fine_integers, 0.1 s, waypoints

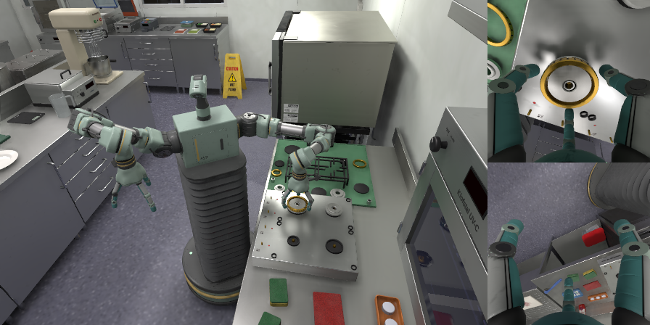R 416 -346 352, 0 0 -100, 0 100 0, 142, tips 0 -82 147, 71 41 147, -71 41 147. L 434 286 104, 0 0 -100, 89 46 0, 102, tips 0 60 147, 51 -28 147, -51 -29 147. Base. Camera 1297 -248 1080, -76 26 -60, 35 93 -5
41629,-34603,35236,-17,-31413,-24,14210,0,-8182,14668,7069,4080,14674,-7070,4080,14674,43375,28572,10364,-16285,-26847,-21,10232,0,6012,14701,5149,-2799,14740,-5136,-2855,14705,0,0,0

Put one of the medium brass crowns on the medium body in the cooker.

41658,-34616,35225,-16,-31424,-18,14210,0,-8180,14669,7068,4079,14675,-7068,4079,14675,43373,28576,10357,-16252,-26859,2,10544,0,6049,14699,5348,-2907,14722,-5298,-2970,14692,35,-10,8
